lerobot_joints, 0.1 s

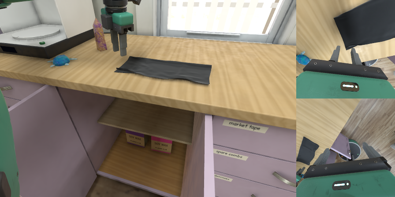R joints 109 13 -86 70 -75 104 -120, 643 -17 1156, 0 0 -100, 0 -100 0, 110. L joints 106 96 -102 128 88 -98 46, 370 488 953, -2 9 -100, 23 -97 -9, 37. Torso joints 585. Camera 219 -20 1133, 36 71 -61, 88 -47 -2
{"right_j1.pos": 108.8, "right_j2.pos": 12.8, "right_j3.pos": -85.8, "right_j4.pos": 70.4, "right_j5.pos": -75.2, "right_j6.pos": 103.7, "right_j7.pos": -119.9, "right_grip.pos": 100, "left_j1.pos": 105.9, "left_j2.pos": 96.1, "left_j3.pos": -101.8, "left_j4.pos": 128.4, "left_j5.pos": 87.5, "left_j6.pos": -97.7, "left_j7.pos": 45.6, "left_grip.pos": 33, "t1.pos": 584.9}

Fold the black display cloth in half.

{"right_j1.pos": 108.8, "right_j2.pos": 12.8, "right_j3.pos": -85.8, "right_j4.pos": 70.4, "right_j5.pos": -75.2, "right_j6.pos": 103.7, "right_j7.pos": -119.9, "right_grip.pos": 100, "left_j1.pos": 105.6, "left_j2.pos": 97.1, "left_j3.pos": -100.8, "left_j4.pos": 127.2, "left_j5.pos": 89.2, "left_j6.pos": -97.2, "left_j7.pos": 52.4, "left_grip.pos": 33, "t1.pos": 584.9}
